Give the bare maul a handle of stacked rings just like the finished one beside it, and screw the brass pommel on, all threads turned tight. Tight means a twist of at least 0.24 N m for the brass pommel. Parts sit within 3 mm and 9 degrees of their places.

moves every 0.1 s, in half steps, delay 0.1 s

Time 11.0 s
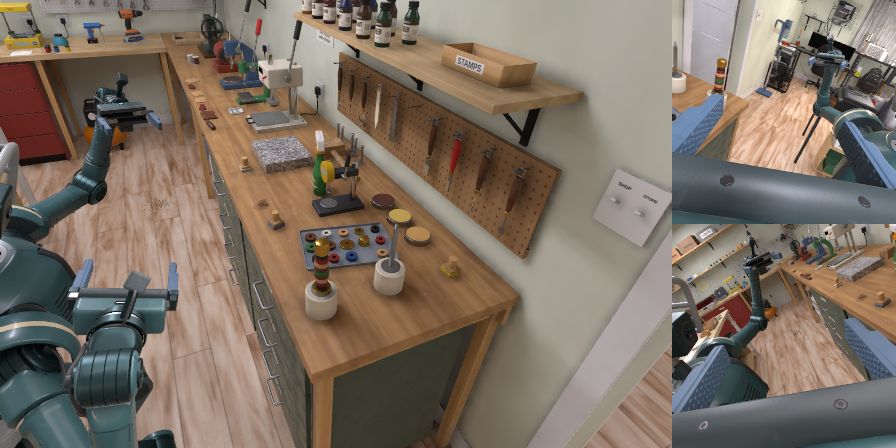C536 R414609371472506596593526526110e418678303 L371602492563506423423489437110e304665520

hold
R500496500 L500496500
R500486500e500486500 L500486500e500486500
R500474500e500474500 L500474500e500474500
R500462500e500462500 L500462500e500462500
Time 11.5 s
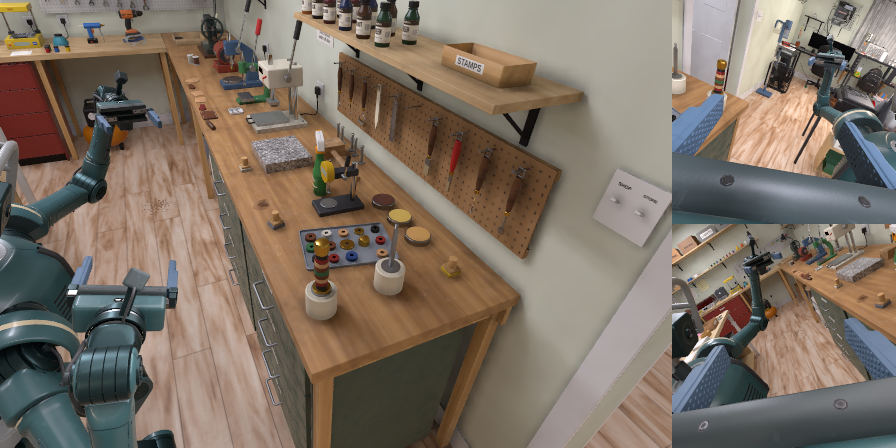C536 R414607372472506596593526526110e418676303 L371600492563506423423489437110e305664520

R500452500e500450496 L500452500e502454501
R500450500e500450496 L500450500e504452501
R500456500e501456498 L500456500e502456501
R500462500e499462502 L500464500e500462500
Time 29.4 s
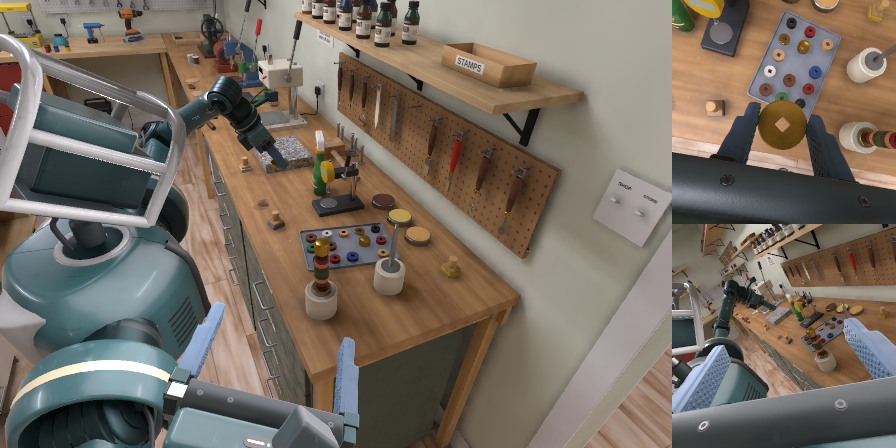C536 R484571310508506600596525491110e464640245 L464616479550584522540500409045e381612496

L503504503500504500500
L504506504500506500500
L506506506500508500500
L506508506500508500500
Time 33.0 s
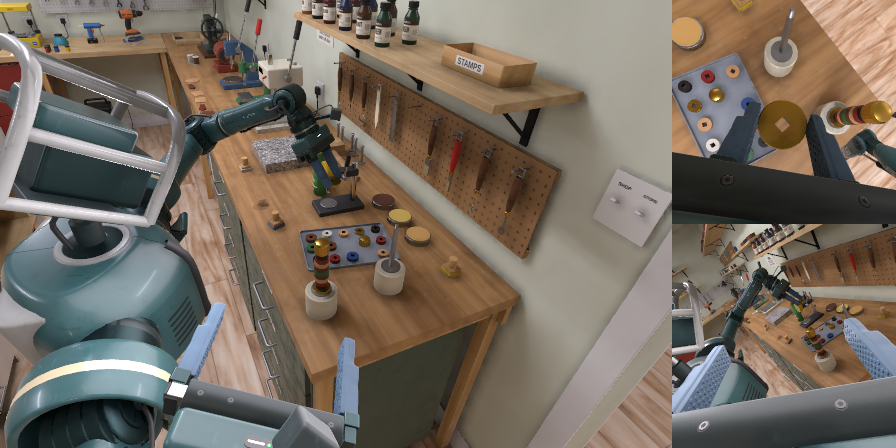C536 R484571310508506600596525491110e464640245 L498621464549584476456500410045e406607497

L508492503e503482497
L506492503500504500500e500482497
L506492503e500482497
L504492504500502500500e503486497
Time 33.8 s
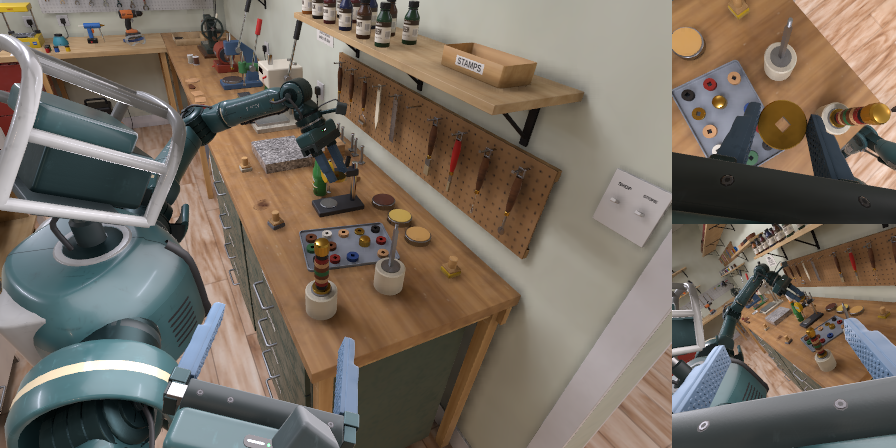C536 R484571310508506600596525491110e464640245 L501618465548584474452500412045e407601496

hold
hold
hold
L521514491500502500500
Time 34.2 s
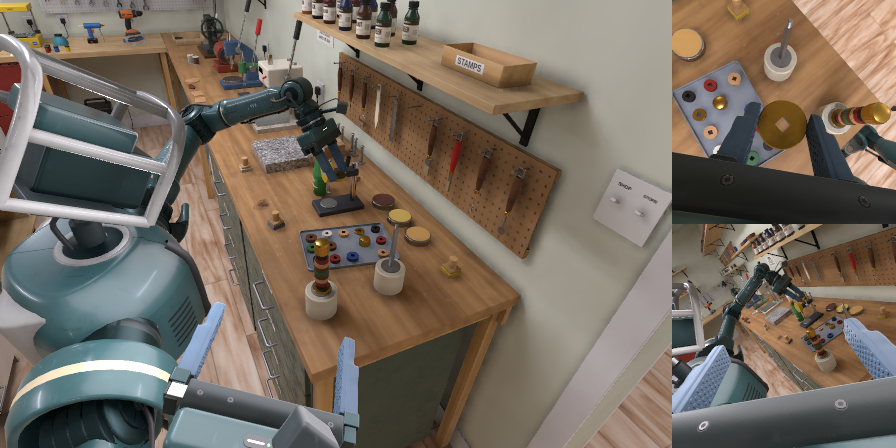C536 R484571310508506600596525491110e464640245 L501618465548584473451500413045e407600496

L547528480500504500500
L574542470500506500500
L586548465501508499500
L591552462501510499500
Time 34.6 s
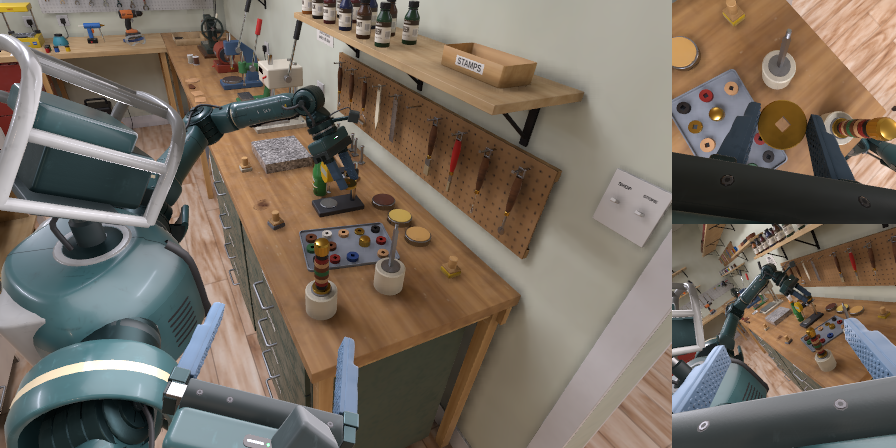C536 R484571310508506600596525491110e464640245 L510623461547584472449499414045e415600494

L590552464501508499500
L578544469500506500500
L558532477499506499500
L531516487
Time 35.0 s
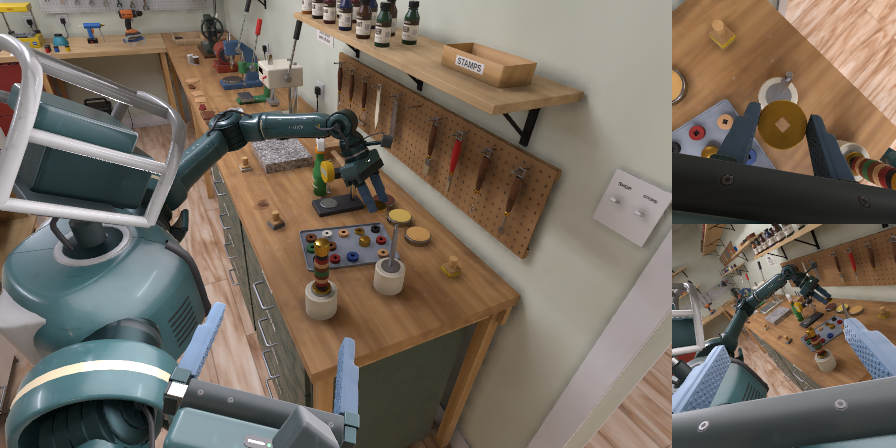C536 R484571310508506600596526491110e464640245 L528634454544584470444500417045e431601489

L510504496
hold
hold
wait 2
L514500486
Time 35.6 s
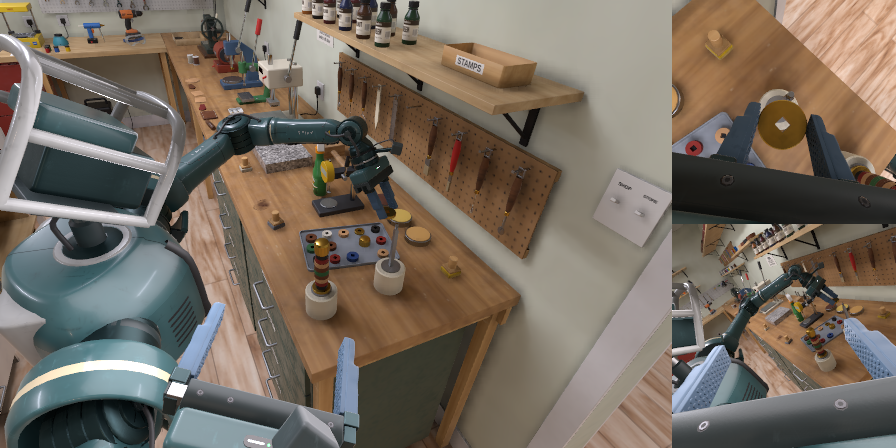C536 R484571310508506600596525491110e464640245 L532636452545584469443500418045e435602487

L527504474
L532510470
L526514475e523494484
L514518486
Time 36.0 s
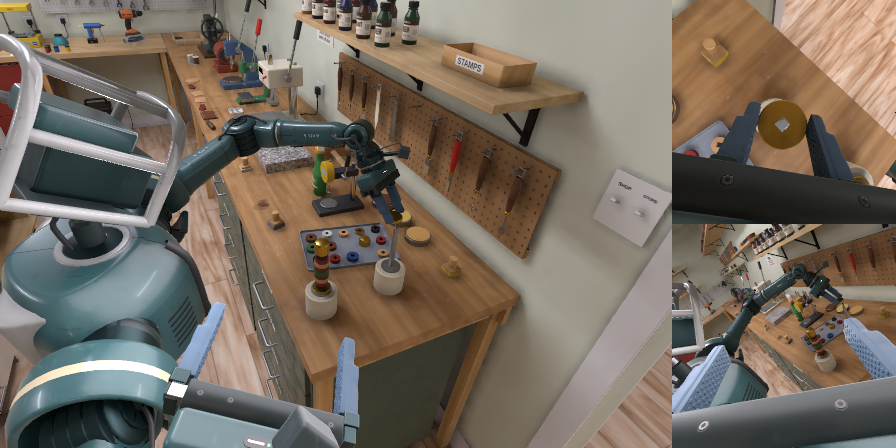C536 R484571310508506600596526491110e464640245 L536637448545584469442500418045e440602484

L504522496
L499526501
L499526501
L500526500
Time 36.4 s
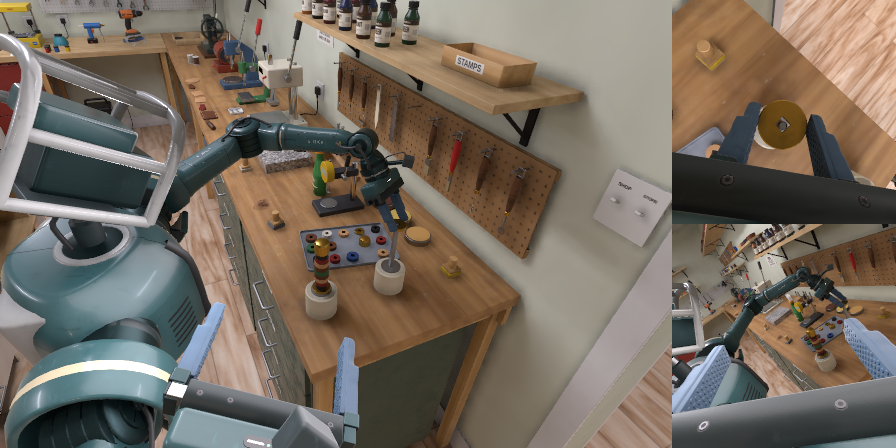C536 R484571310508506600596525491110e464640245 L538642446545584469443500418045e441602483

L500528500
L500542500
L500562500
L500574500
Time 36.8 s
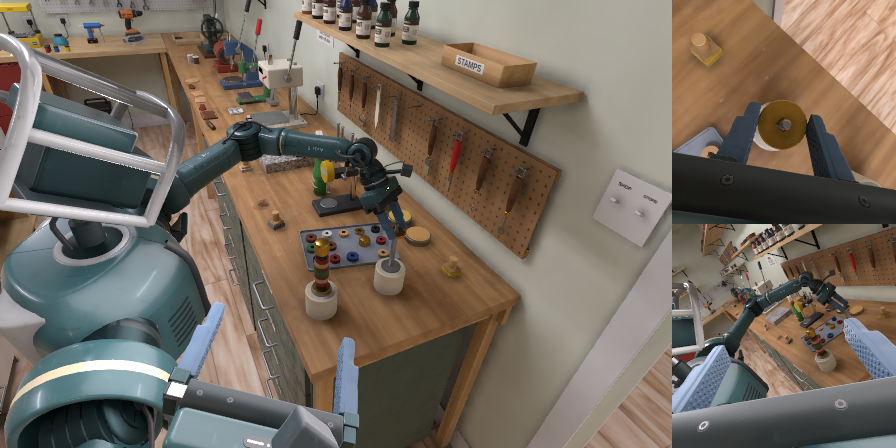C536 R483571310508506600596525491110e464640245 L538649446545584469443500418045e441605484

L500580500
L500582500
L501574501
L501554501
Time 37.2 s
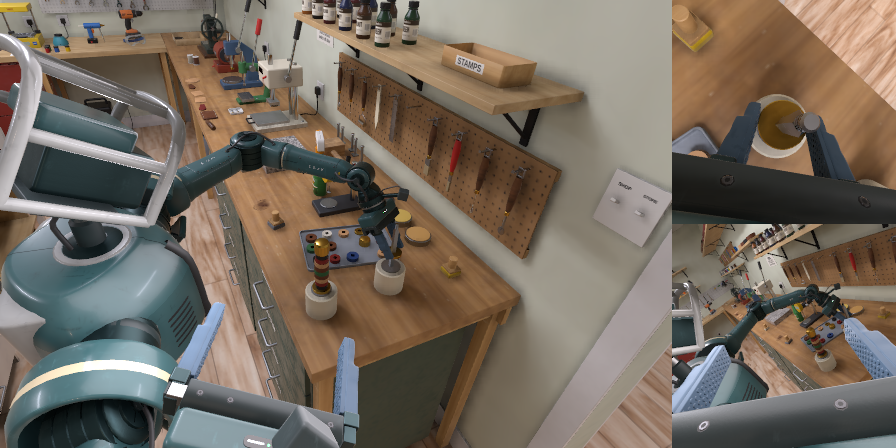C536 R484571310508506600596526491110e464640245 L538665446545584469442500418045e442612484

L500532500
L500518500
L500514500
hold
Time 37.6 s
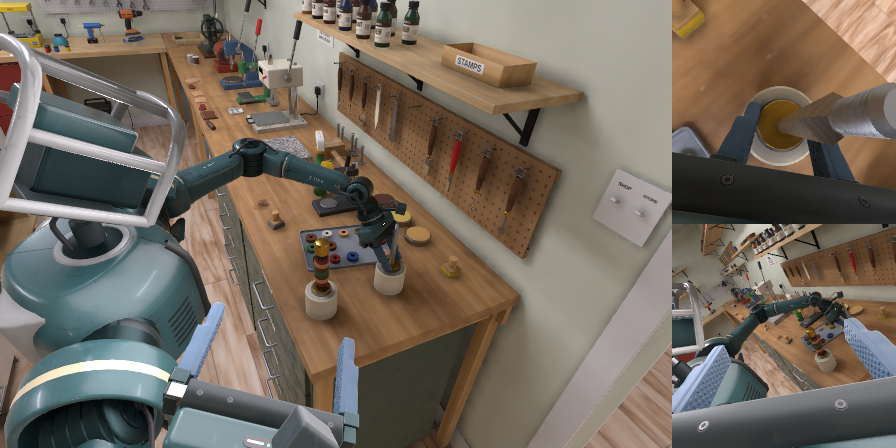C536 R483571310508506600596525491110e464640245 L538674446545584469442500418045e442616484

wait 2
L500506500
L500502500501500501510
L500500500501500501509
hold
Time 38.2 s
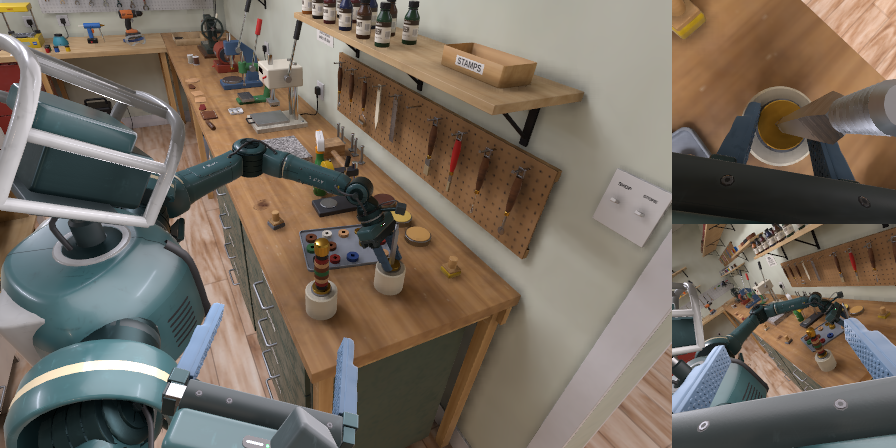C536 R483571310508506600596525491110e464640245 L538674446545584469442500418045e442616484

hold
hold
hold
L481492512
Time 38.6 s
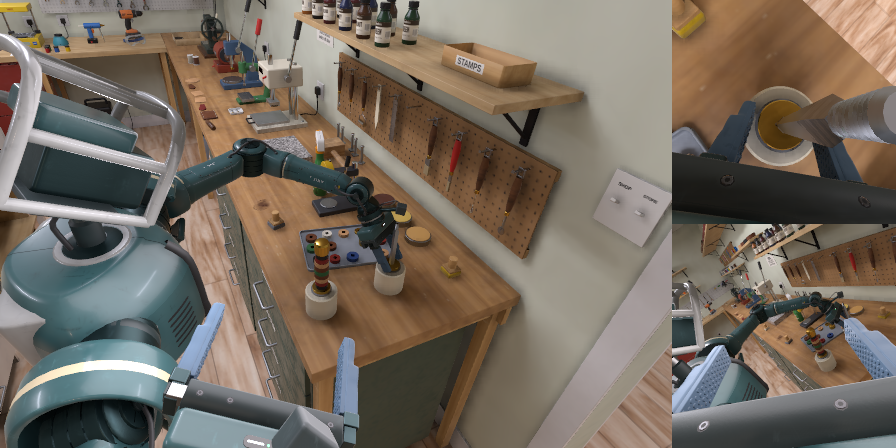C536 R484571310508506600596525491110e464640245 L538674446545584469442500418054e442616484

L460484527500496500483
L441490537500484500500
L434502535500472500500e431484535
L436510531500464500500e434484530
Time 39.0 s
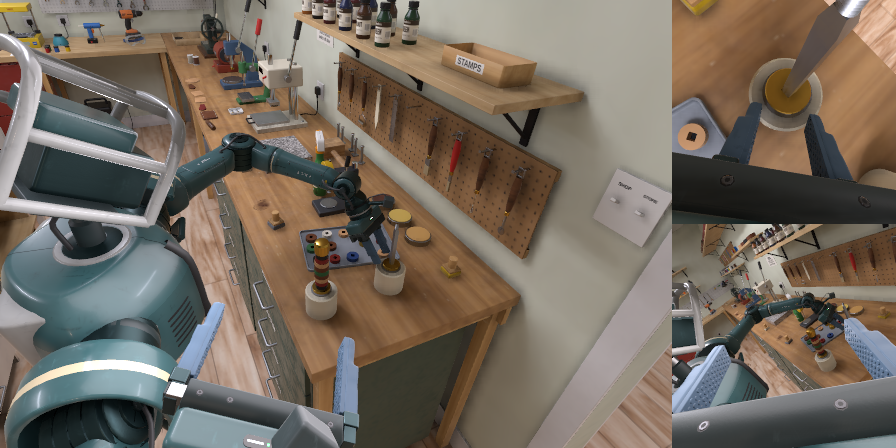C536 R483571310508506600596525491110e464640245 L527672453548584474452501412037e431613490

L437514530499464501500e436492525
L437516530499464501500e442500520
L439516528500464500500e442500517
L439514528500462500500
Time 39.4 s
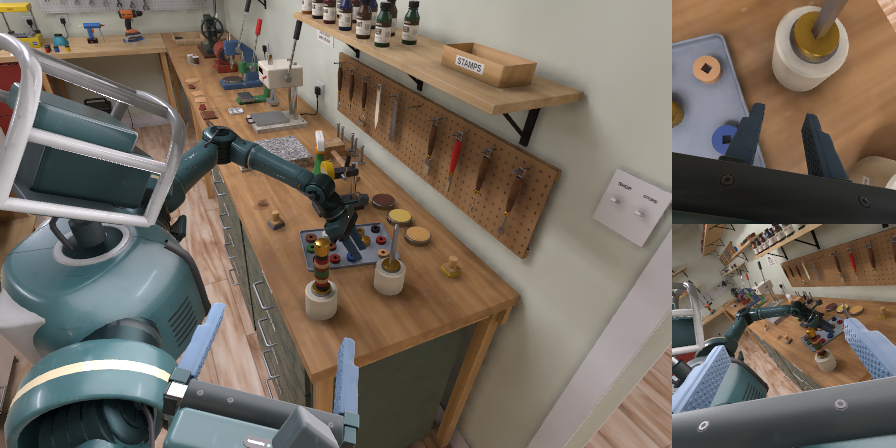C536 R484571310508506600596525491110e464640245 L516674458553584486473500404037e420612494

L437514530499462501500
L438514531499464501500
L437516530500464500500
L439516528500464500500
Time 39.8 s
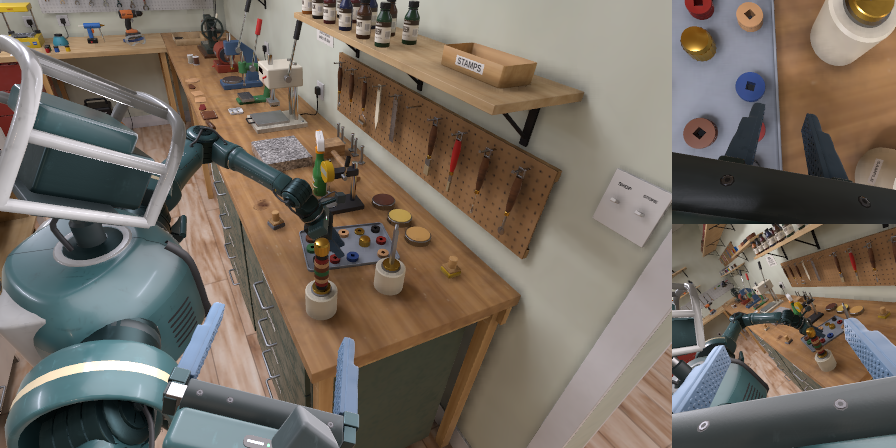C536 R483571310508506600596525491110e464640245 L503677465555584500500500400037e408614497

L439516528500464500500
L449512524500470500500
L460510516499478501500
L480506508499488501500
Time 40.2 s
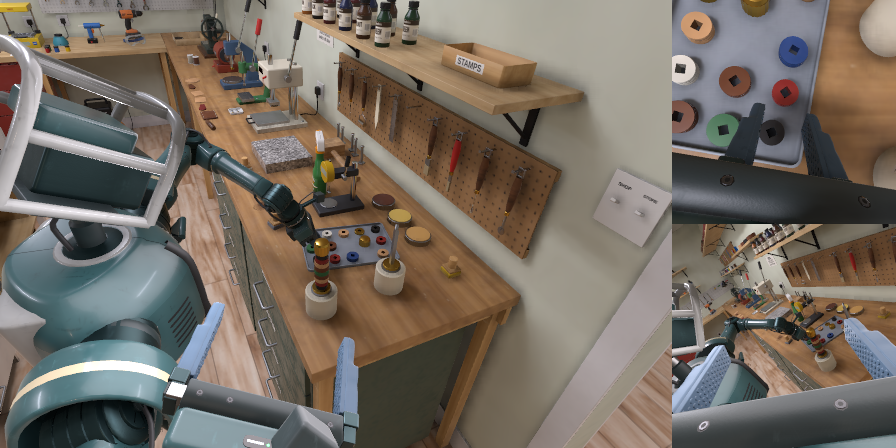C536 R483571310508506600596525491110e464640245 L491680470554583513523500403037e398616498

L494502503
L500500500
L500500500501500501500
L500500500
hold
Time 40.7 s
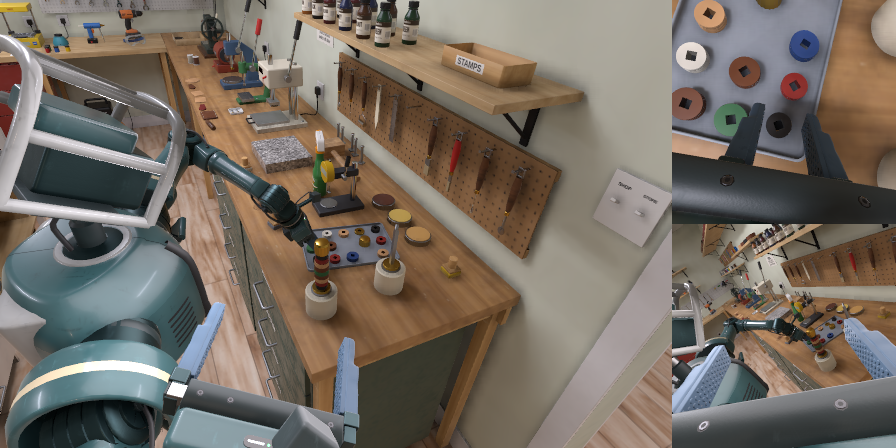C536 R483571310508506600596525491110e464640245 L489681471552584515527500404037e396616498

L500502500
L500518500
L499536499
L499544499
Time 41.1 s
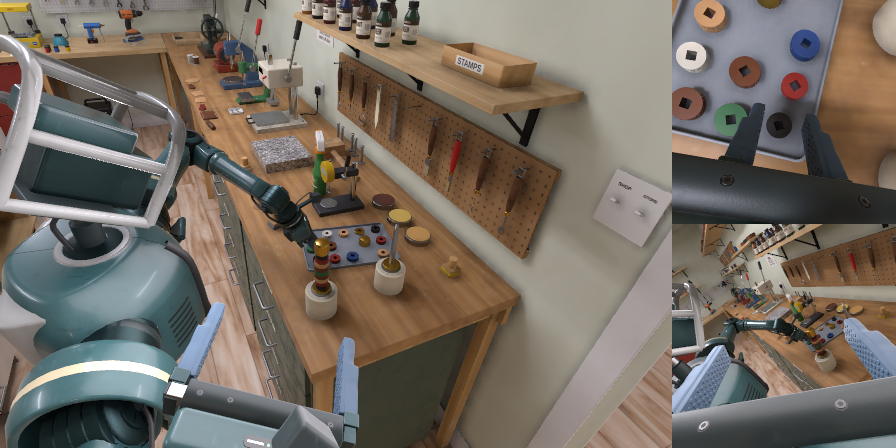C536 R483571310508506600596525491110e464640245 L489682471552584515527500404037e396616498

L500542500
L500530500
L500516500
L500506500
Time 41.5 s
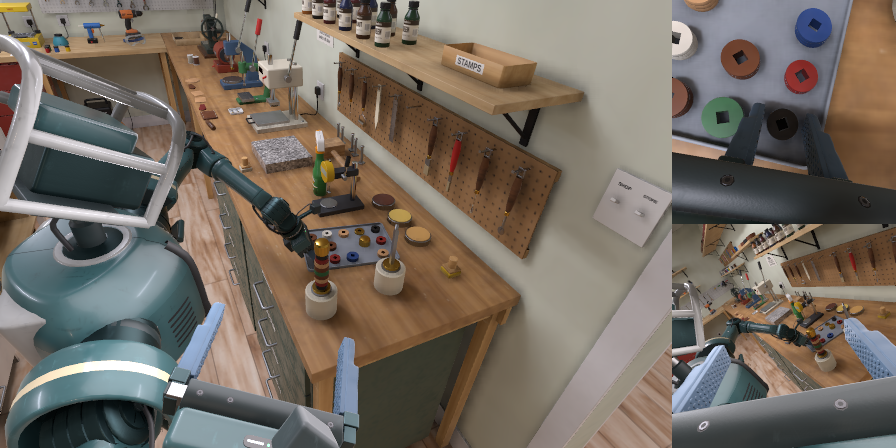C536 R484571310508506600596525491110e464640245 L489690471552584515527500404037e399618498

hold
hold
L500500500500500500488
hold
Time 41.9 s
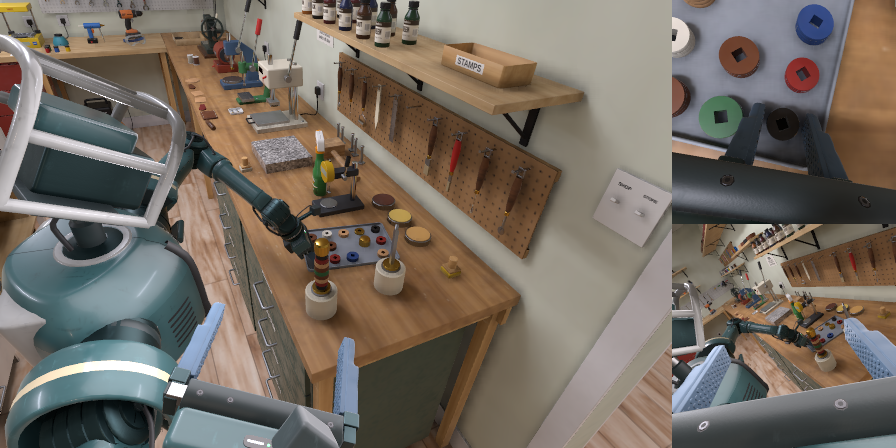C536 R484571310508506600596525491110e464640245 L489691470552584515527500404037e399618498

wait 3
L500500500500500500494
hold
hold
L501472499
L507444496500502500500e491482503
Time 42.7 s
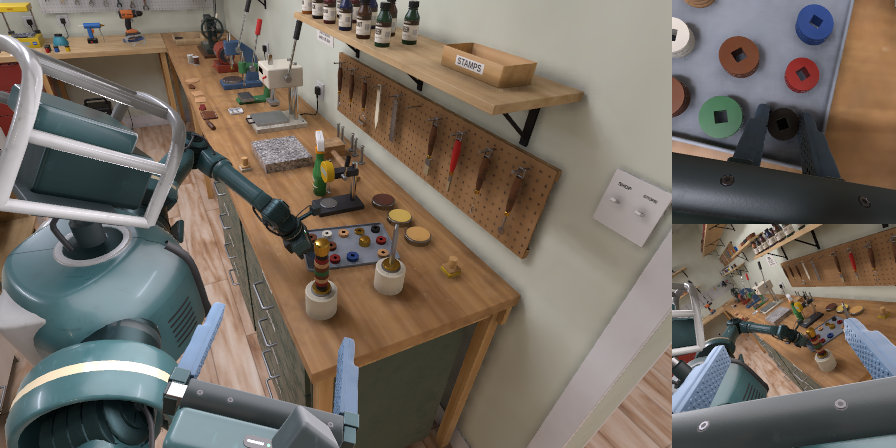C536 R484571310508506600596525491110e464640245 L489691470552584515527500404028e399618498

L529424484500510500500e513478502
L553418471500518500500e538478497
L569416465500522500500e552474497
L572416462500524500500e562470493
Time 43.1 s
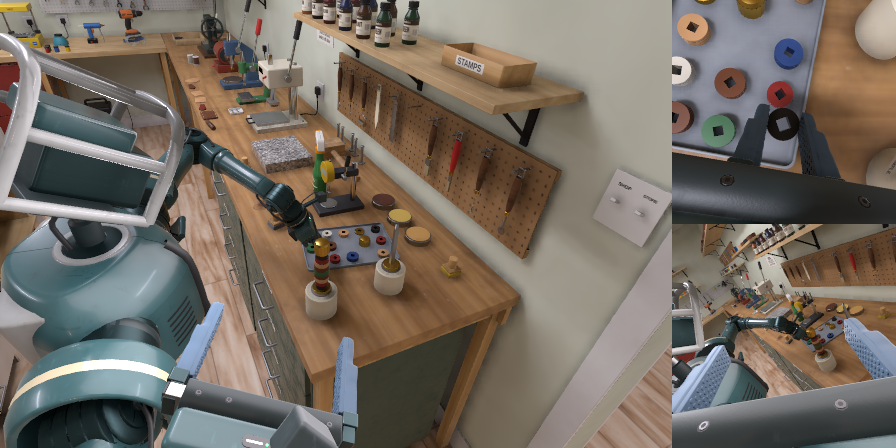C536 R483571310508506600596525491110e464640245 L495677467553584511520500402028e401615498

L570418463500524500500e558466491
L570420463500524500500
L570418463500524500500
L569418462501522499500
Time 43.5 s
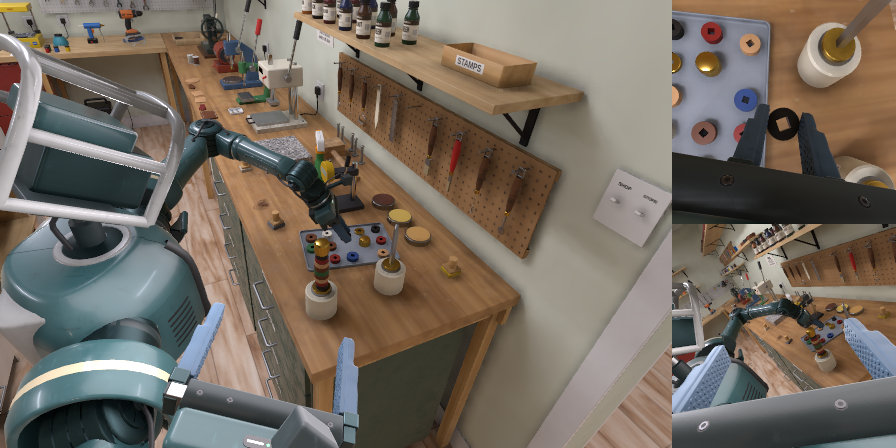C536 R483571310508506600596525491110e464640245 L510659460554584502503500400028e415608495

L569418462500522497500
L566422465499522499500
L557432470500520500500
L543450478500516500500
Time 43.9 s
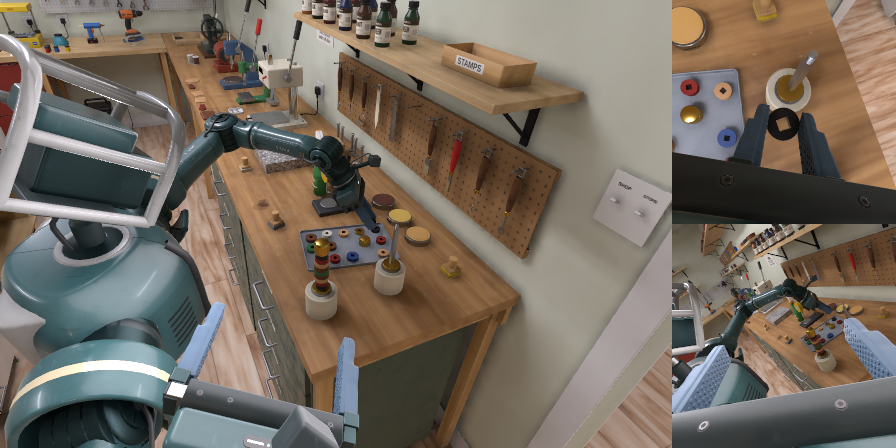C536 R483571310508506600596525491110e464640245 L524642452554584492486500401028e428601490

L524472488
hold
hold
hold
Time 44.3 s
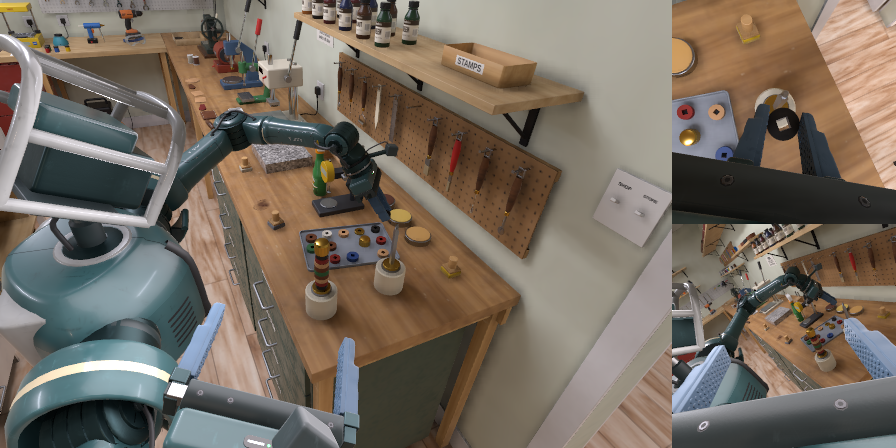C536 R484571310508506600596525491110e464640245 L530635449553584489479500402028e434599487

hold
hold
L521502496
L540506492
L544510491
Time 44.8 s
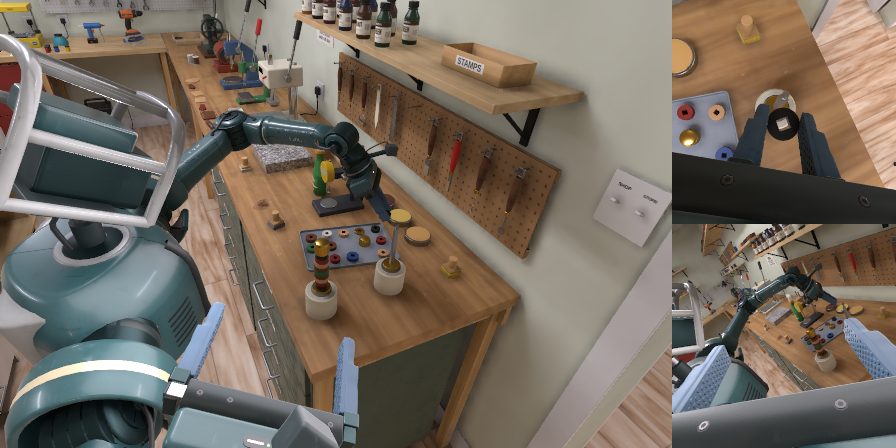C536 R483571310508506600596525491110e464640245 L531635448553584489479500402028e435599486

L533514494
L517520498
L506524500
L500528500
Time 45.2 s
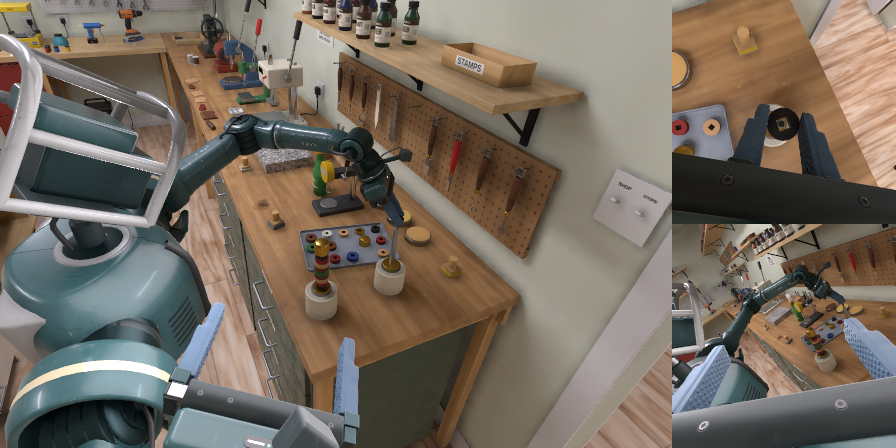C536 R484571310508506600596525491110e464640245 L539638447553584489479500402028e441600483

L500528500e497504503
L500528500
L500530500
L499550501
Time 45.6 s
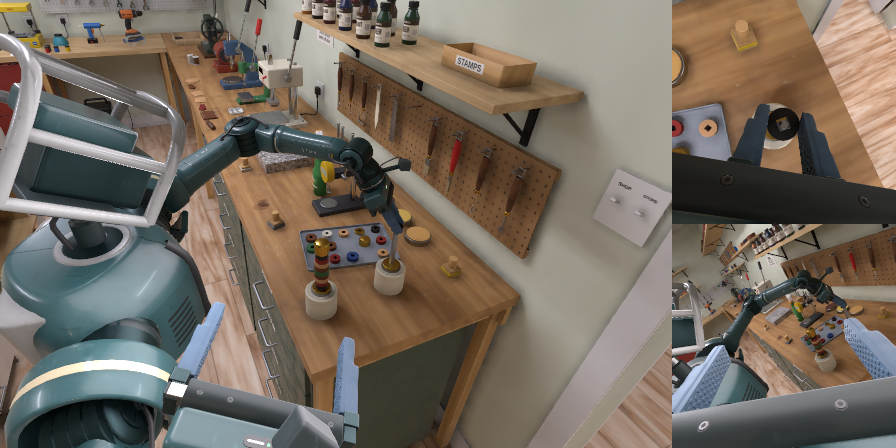C536 R483571310508506600596525491110e464640245 L539644447553584489479500402028e441601484

L501570501
L500582500
L500582500
L501574501
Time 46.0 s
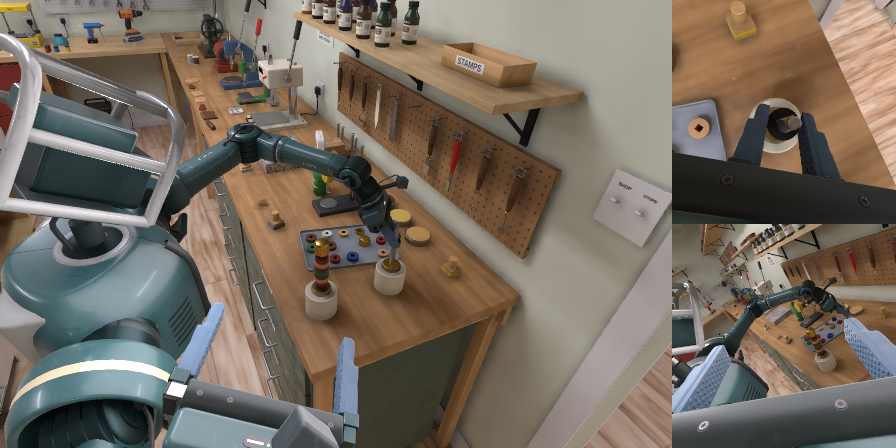C536 R483571310508506600596525491110e464640245 L539657447553584489479500402028e441607484

L501562501
L500540500
L500522500500500500510
L500508500
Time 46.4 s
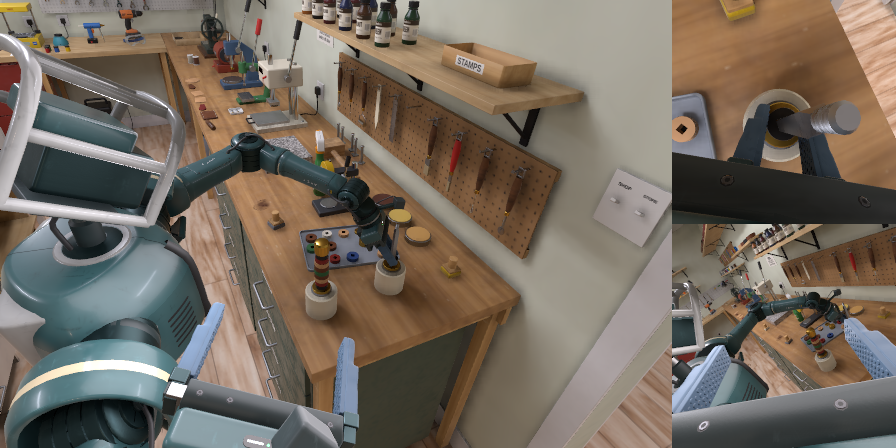C536 R484571310508506600596525491110e464640245 L539670447553584489479500402028e442613484

hold
hold
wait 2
L480492505e483490511
L460486516500498500500e467484521
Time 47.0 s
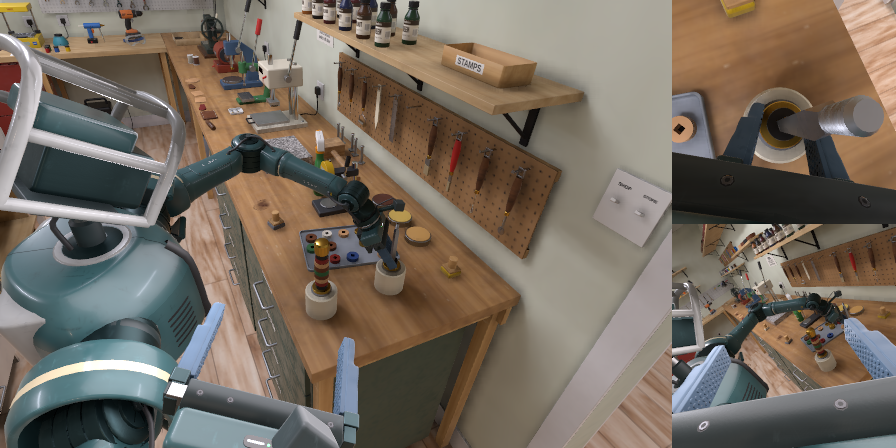C536 R484571310508506600596525491110e464640245 L539671447553584489479500402038e442613484

L458494549500488500500
L471510577500476500500
L488520597500470500500
L502524600500468503500
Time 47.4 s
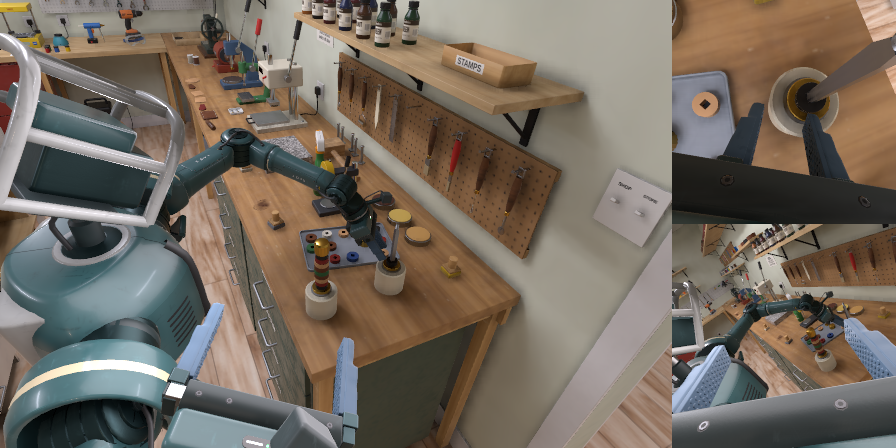C536 R483571310508506600596525491110e464640245 L531671456554584493488500401038e433612489

L513524598500468503500
L521526597500468500500
L525526595500468500500
L525524592500468500500e526506489
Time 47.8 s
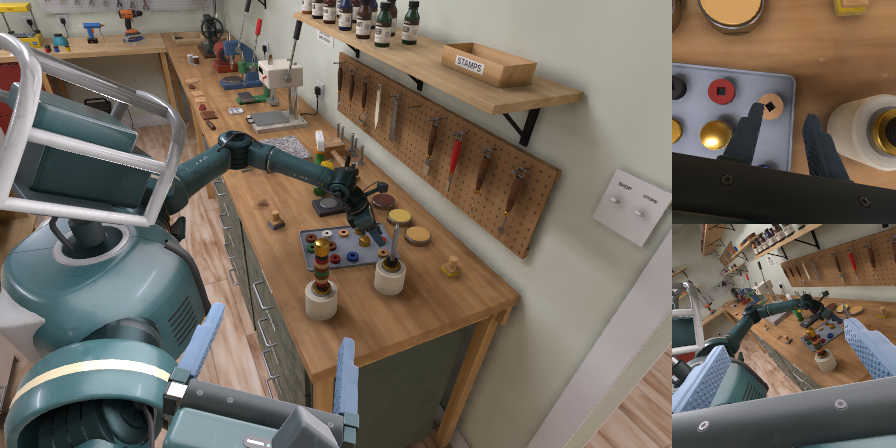C536 R484571310508506600596525491110e464640245 L533676478553584506511500401038e432614490

L524518577500474500500
L519514554501482501500
L509508530501490501500
hold
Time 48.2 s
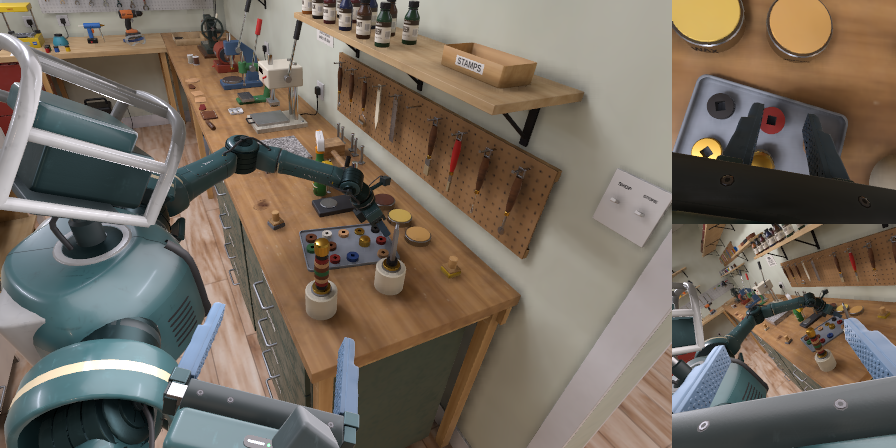C536 R484571310508506600596525491110e464640245 L538680494551585516530500404038e437616487

hold
hold
L499520501
L497538500
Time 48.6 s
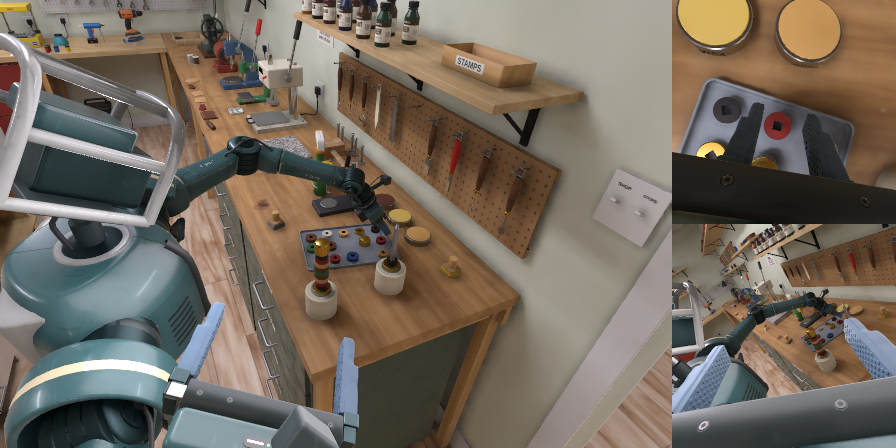C536 R483571310508506600596525491110e464640245 L538680495550585517531500405038e437616487

L496548498
L497542500
L500530500
L500516500
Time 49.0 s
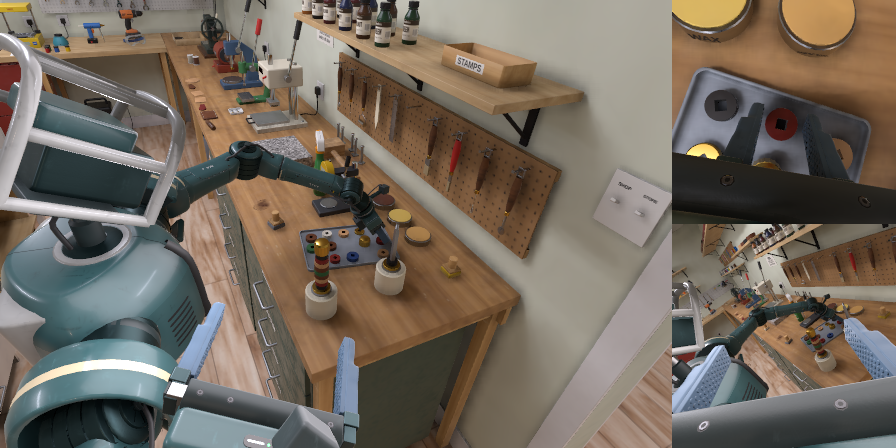C536 R484571310508506600596525491110e464640245 L537689495550585517531500405038e438620486

L500506500
hold
hold
L500500500500498500488
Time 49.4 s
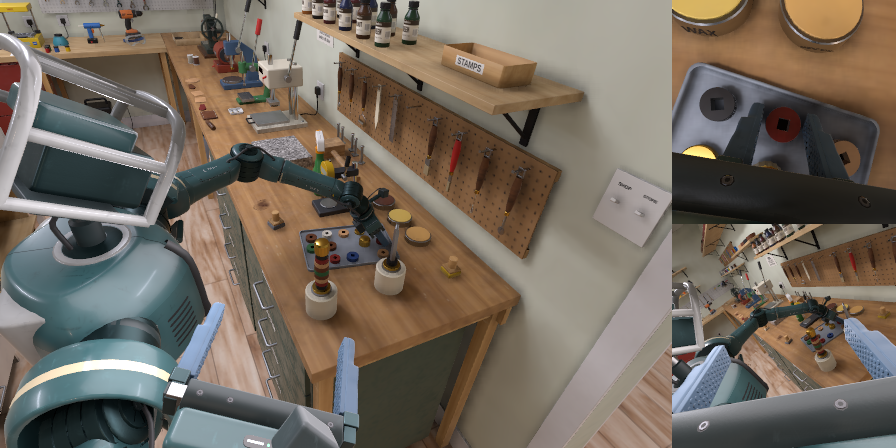C536 R483571310508506600596525491110e464640245 L537691495550585517531500405038e438621486

hold
hold
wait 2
L500500500500502500494
hold
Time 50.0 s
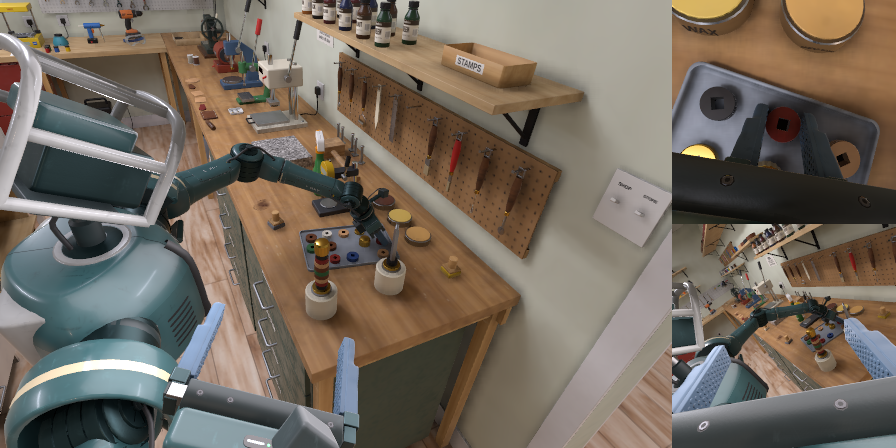C536 R484571310508506600596525491110e464640245 L537691495550585517532500405031e438621486

hold
hold
L500476497
L497450491
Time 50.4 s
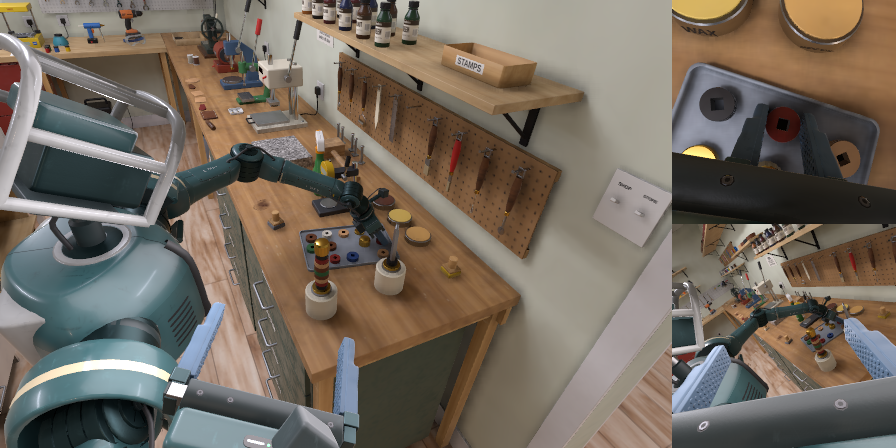C536 R484571310508506600596525491110e464640245 L537691495550585517531500405031e438621486

L488428470500498500500
L476426449
L472424433500498500500
L470428429500498500500
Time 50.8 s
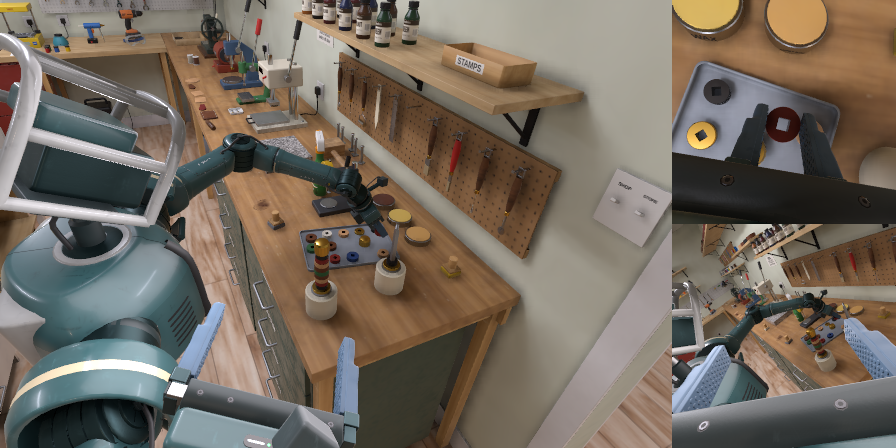C536 R483571310508506600596525491110e464640245 L533674485550585517532500405031e433613489

L469428427500498500500e487460504
L469428427500496500500
L472430427
L473428426499498501500
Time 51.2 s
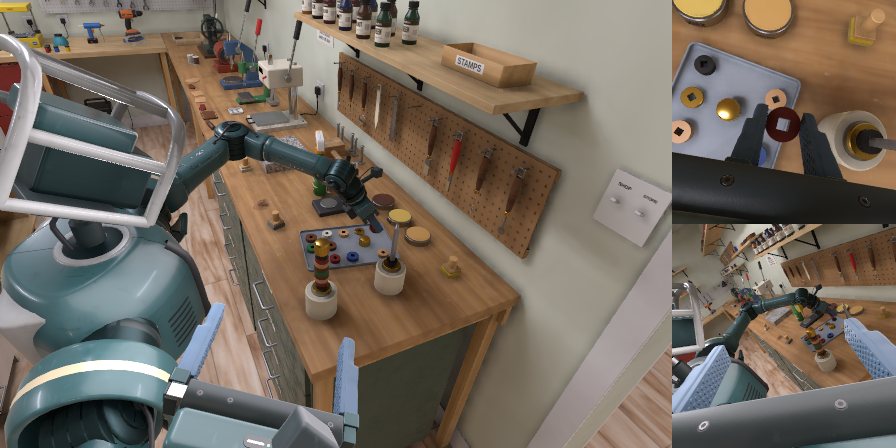C536 R483571310508506600596525491110e464640245 L528661472551584519534500406031e431607490

L480428425
L490428423501498501500
L506432425501496501500
L519434427
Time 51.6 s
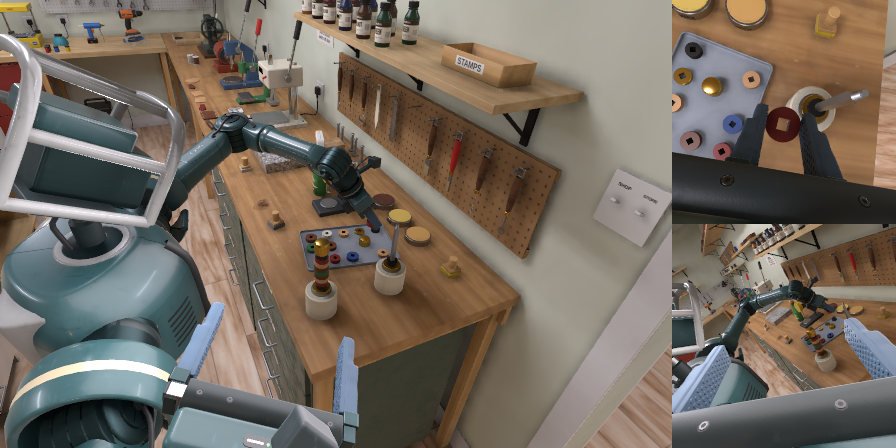C536 R483571310508506600596525491110e464640245 L525645456550584519536501407031e433600488

L527448441e542464463
L528464457
L519482479499498499500
hold
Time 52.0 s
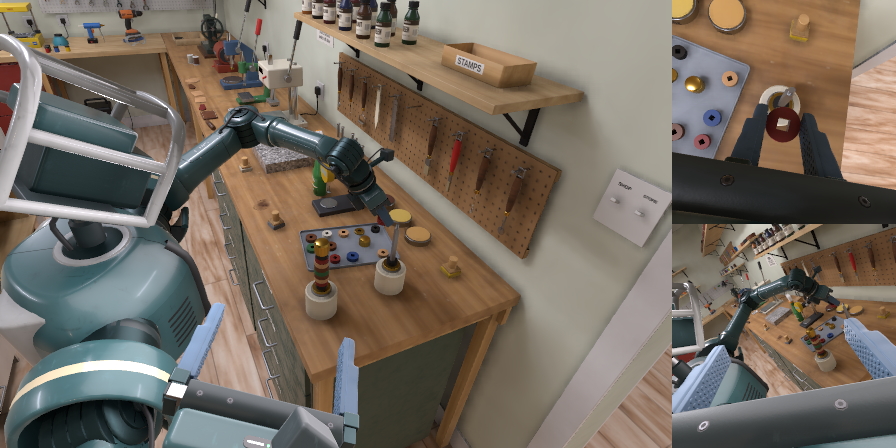C536 R483571310508506600596525491110e464640245 L530636445549585520537501407031e442593480

L501500501
hold
L504500502
L518502507
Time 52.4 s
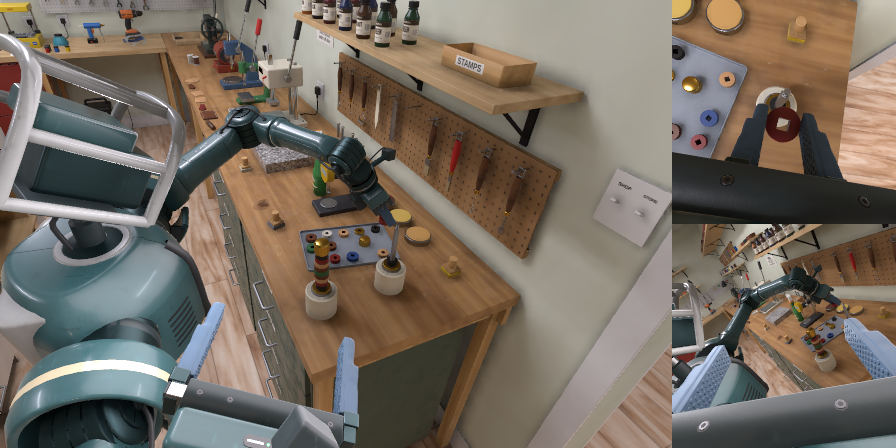C536 R483571310508506600596525491110e464640245 L530635445550585520537500407031e443593479

L535506513500502500500
L541510516
L535512513
L521516508
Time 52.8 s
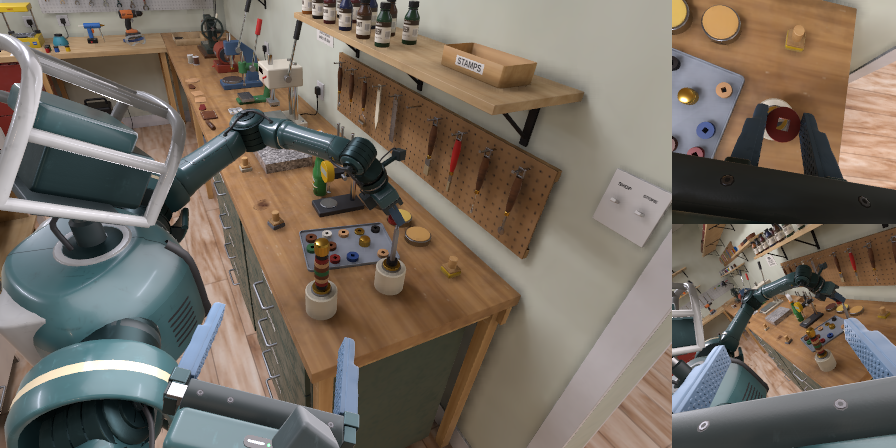C536 R484571310508506600596526491110e464640245 L537637447549585519537500407031e446594477

L507522502
L501526501
L500526500
L500526500
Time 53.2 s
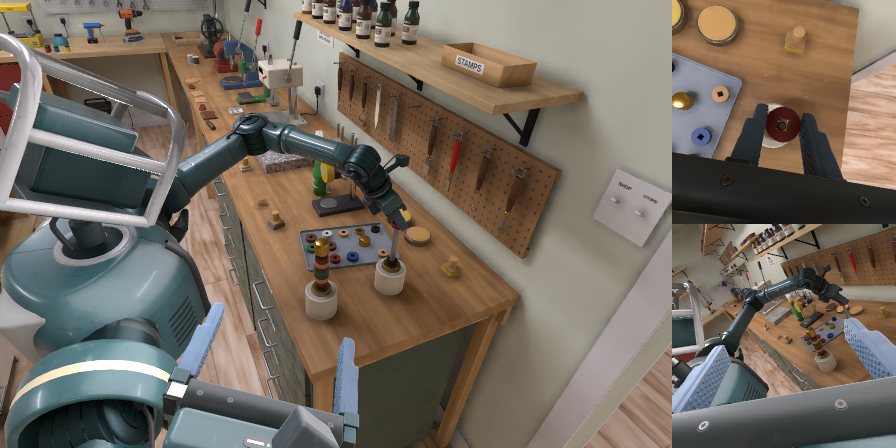C536 R483571310508506600596525491110e464640245 L539641448550585520537500407031e448596477

L500530500
L500542500
L501558501
L501574501
